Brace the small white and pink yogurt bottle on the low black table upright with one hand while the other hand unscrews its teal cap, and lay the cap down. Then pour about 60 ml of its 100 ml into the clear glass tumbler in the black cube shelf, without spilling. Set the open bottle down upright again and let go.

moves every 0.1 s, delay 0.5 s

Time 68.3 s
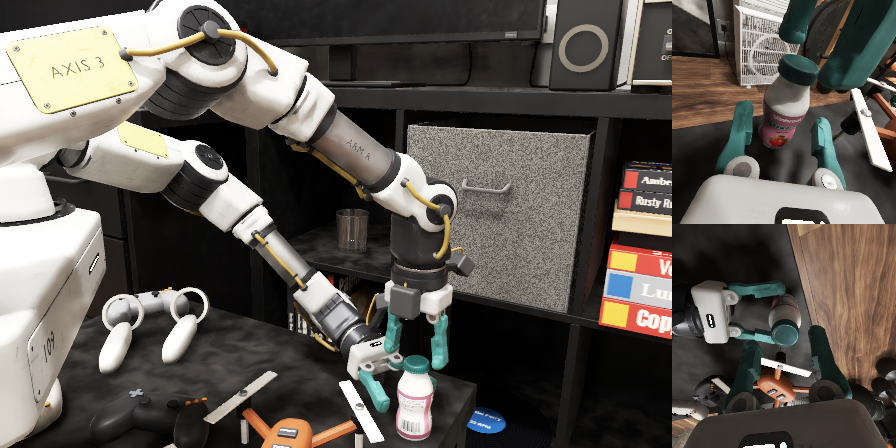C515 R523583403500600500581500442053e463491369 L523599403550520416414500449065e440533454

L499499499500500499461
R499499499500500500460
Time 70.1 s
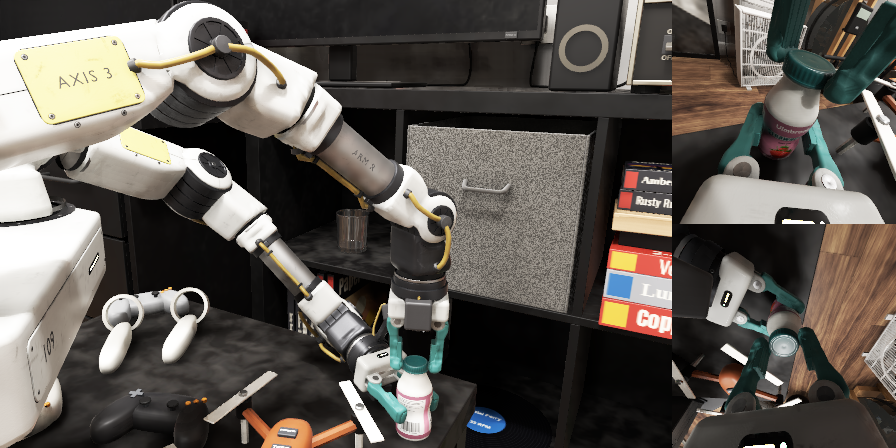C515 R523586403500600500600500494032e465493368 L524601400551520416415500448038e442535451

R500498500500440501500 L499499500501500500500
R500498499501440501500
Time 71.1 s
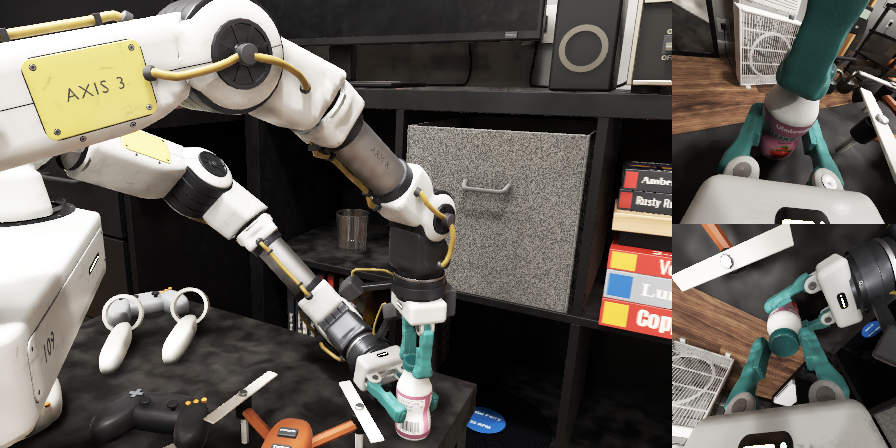C515 R523586403501600500467500594032e472491360 L524601401551521416415499448038e442535451

R499498499500441501500
R499498499500440501500
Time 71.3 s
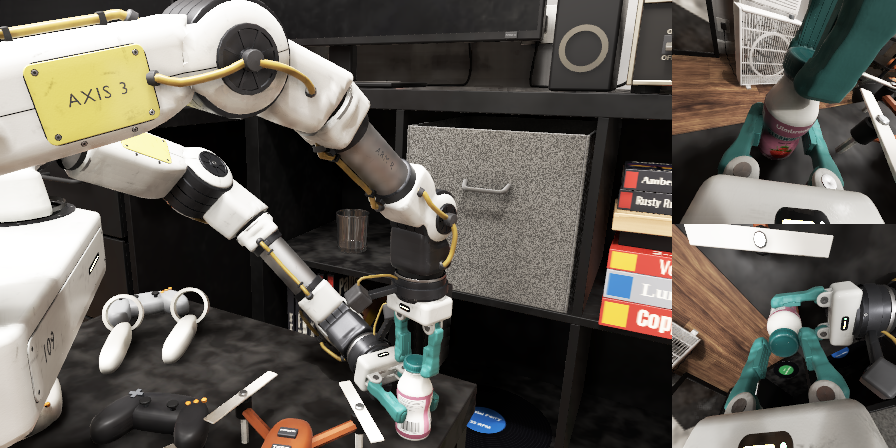C515 R523586403500600500433500575032e473491359 L524601401551521416414499448038e442535451

R499497499500440501500
R499497500500441501500
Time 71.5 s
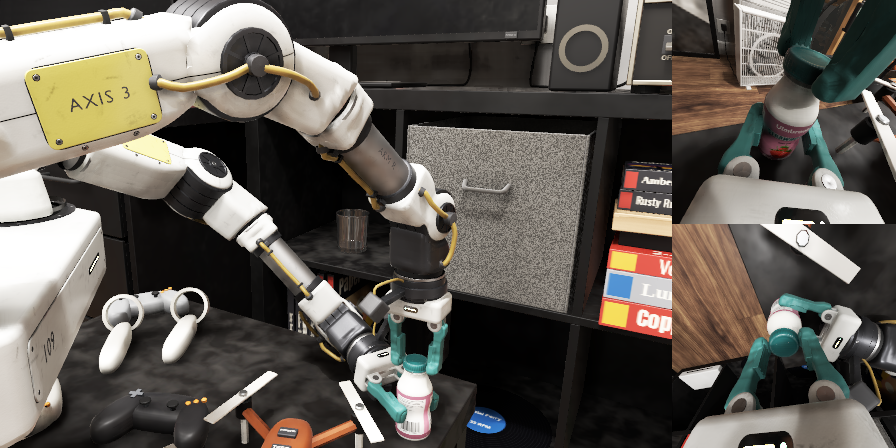C515 R523586403501600500410501543032e474491357 L524601401551520416415500448038e442535451

R499497500499441501500
R499497499499441501500
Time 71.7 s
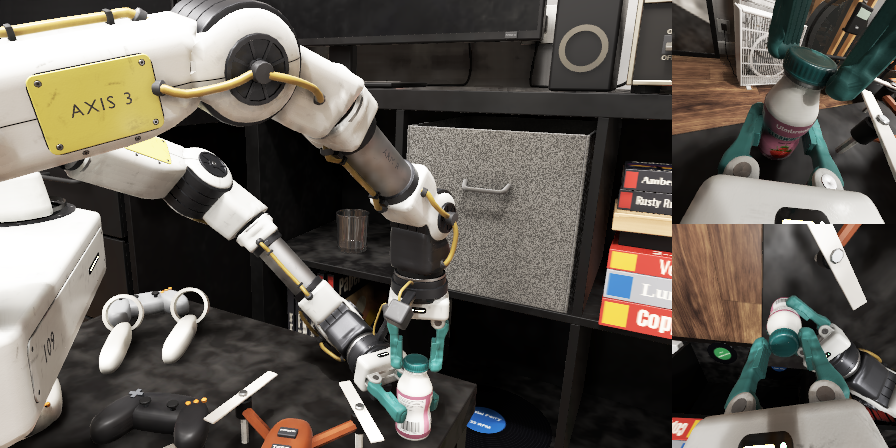C515 R523586403501600500400501506032e475492355 L524601401551520416415499448038e442535451

R499496499500441500500
R499497499500445500500e501500499
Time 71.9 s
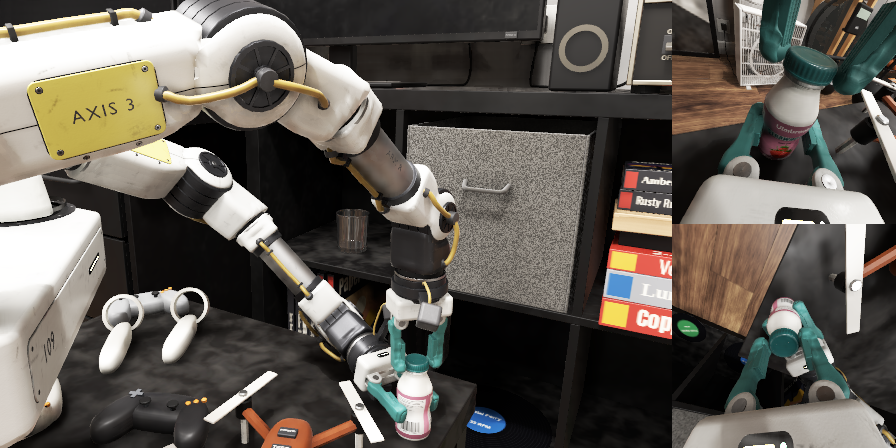C515 R523586403501600500406501466032e477492354 L524601401551520416415499448038e442535451

R500498499500463500500
R499499500500483500500
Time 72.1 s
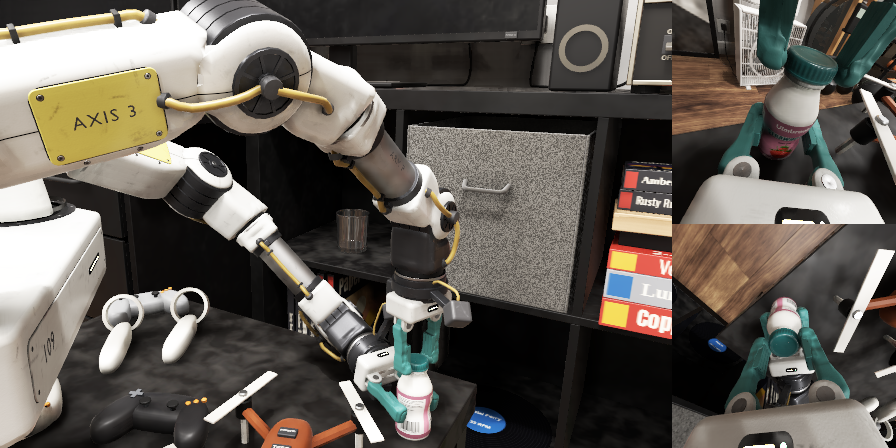C515 R523586403501600500426501433032e478493352 L524601401551520416415499448038e442535451

R499499499500496500500
hold
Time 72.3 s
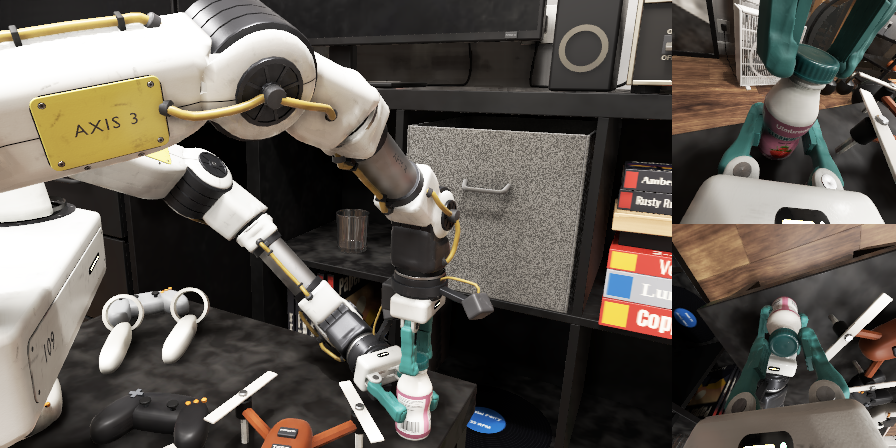C515 R523585403500600500457500410032e479493351 L524601401551520416414500448038e442535451

hold
R498489499
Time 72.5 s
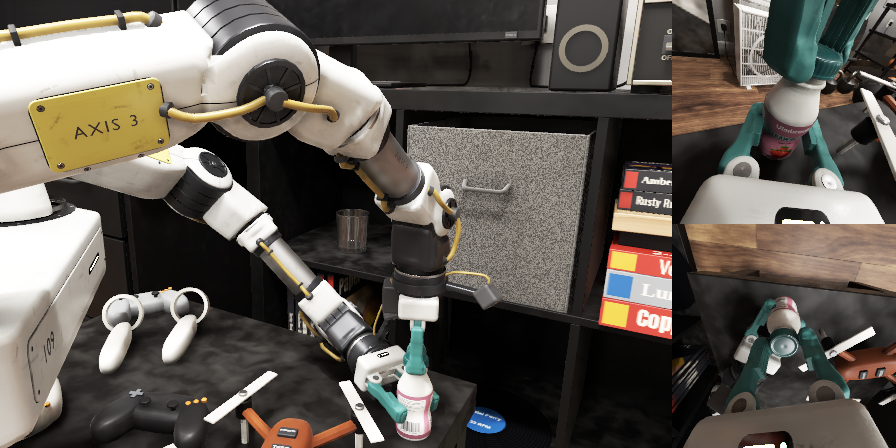C515 R523585403500600500491500400032e479493350 L525601400551520416414500448038e442535451

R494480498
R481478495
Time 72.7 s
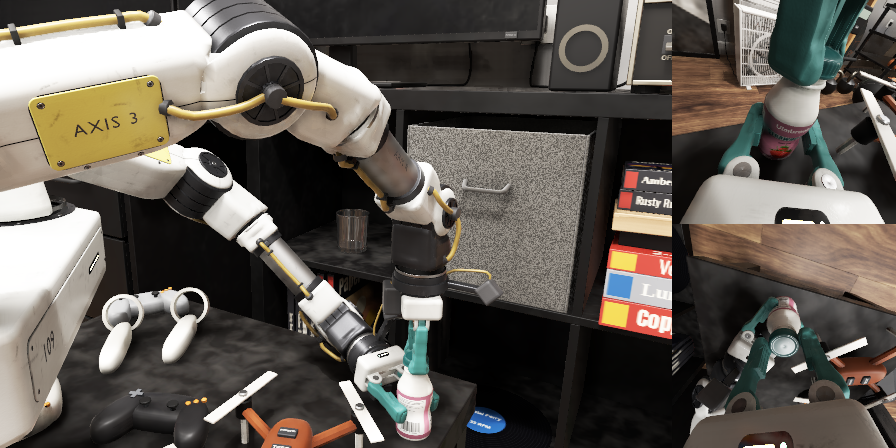C515 R523585403500600500499500400032e479493350 L525601400551520416414500448038e442535451

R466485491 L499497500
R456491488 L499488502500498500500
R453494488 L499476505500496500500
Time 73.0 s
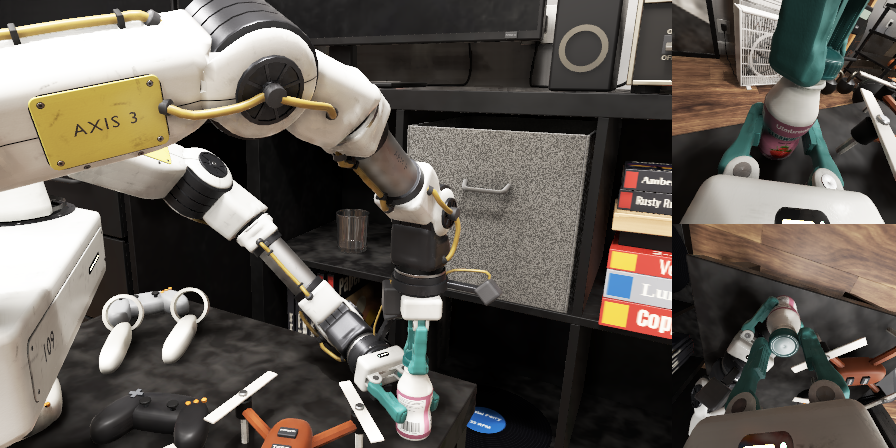C515 R523585403500600500499500400032e479493350 L525601401551520416414500448038e442535451

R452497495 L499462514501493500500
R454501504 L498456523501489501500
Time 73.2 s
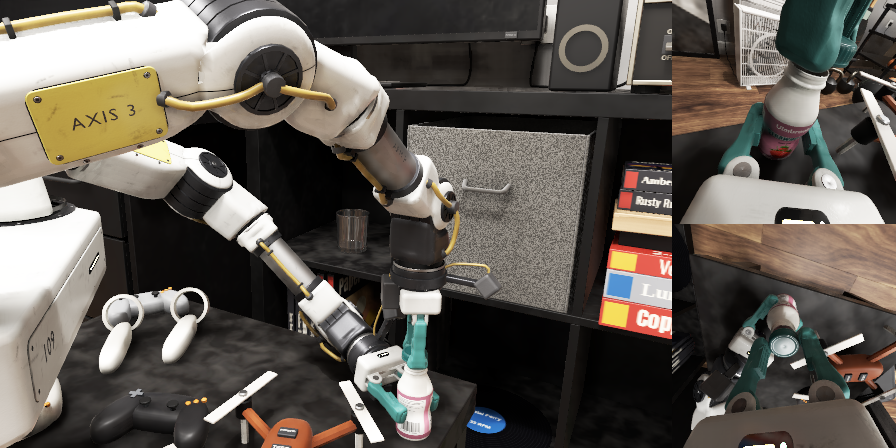C515 R522581402501600500499500400033e479490349 L525601401551520416414500448038e442535451

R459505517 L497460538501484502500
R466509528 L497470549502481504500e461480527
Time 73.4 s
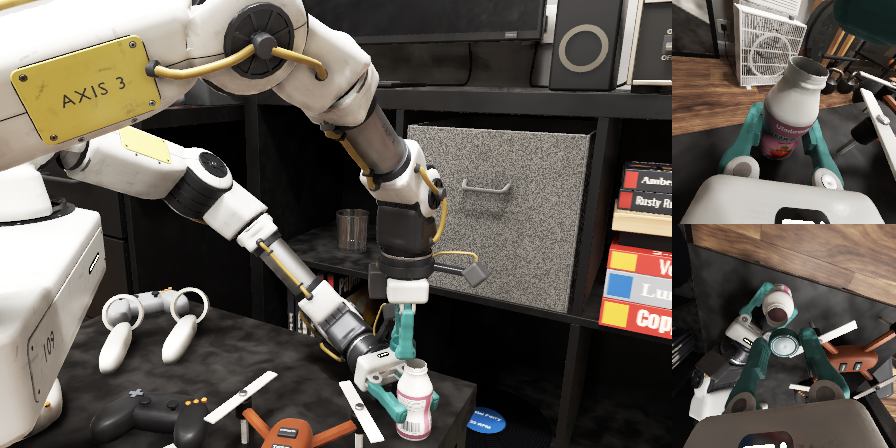C515 R517578401501600500499500400033e477483348 L524601401551520416414500448038e442535451

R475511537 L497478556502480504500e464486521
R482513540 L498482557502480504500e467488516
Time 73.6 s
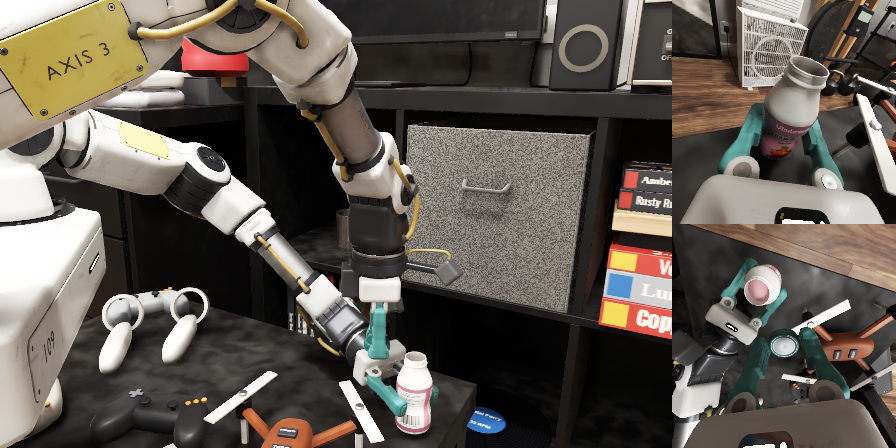C515 R508577399501600500499500400034e474477346 L524597401553520418416500446038e441532454

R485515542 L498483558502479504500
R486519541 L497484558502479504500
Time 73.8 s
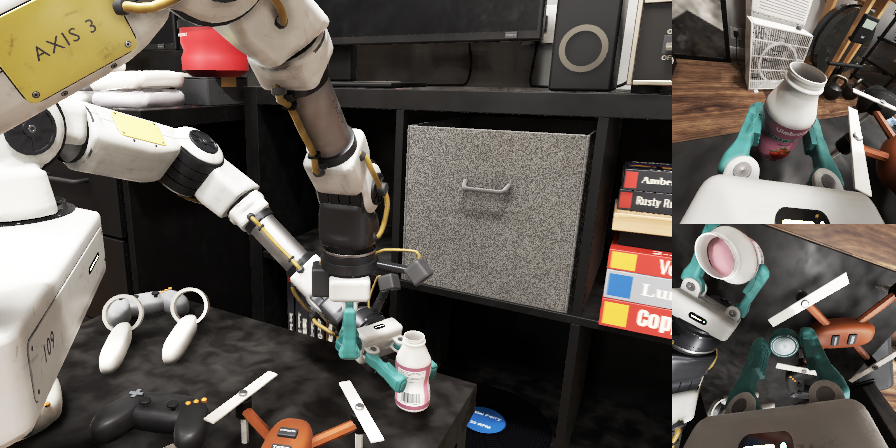C515 R499577399501600500499500400034e471473347 L524589405558521421420500441040e436526460

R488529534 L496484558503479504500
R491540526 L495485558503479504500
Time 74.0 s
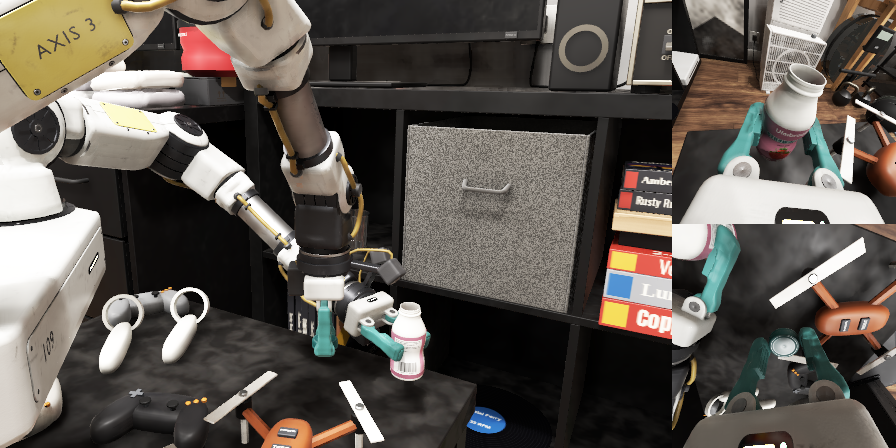C515 R492579404500600500499500400033e469474351 L524583414567524430428499431040e429522465

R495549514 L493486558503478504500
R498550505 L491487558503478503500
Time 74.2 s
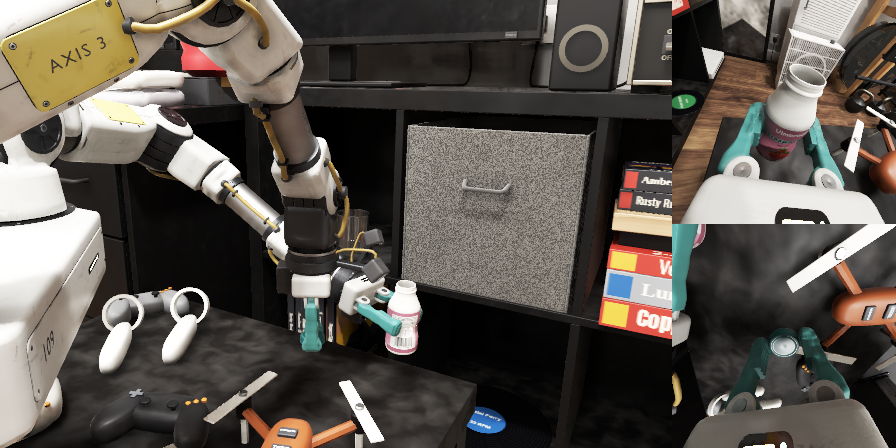C515 R489581412500600499499499400032e468478356 L523580425575527439438498422040e422519469

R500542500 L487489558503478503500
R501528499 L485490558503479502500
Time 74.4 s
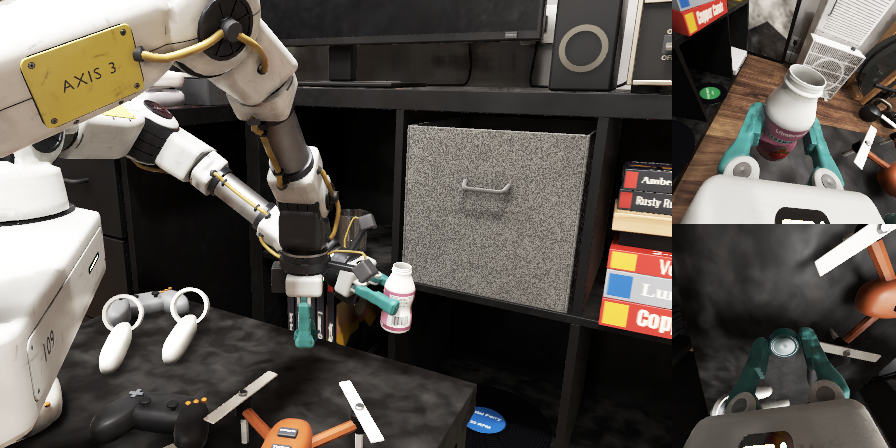C515 R486585420500600499499499400032e467484362 L523577437582530451449497414040e416517471

R501514499 L482491558503478501500
R500505499501500500516 L480492558504478501500
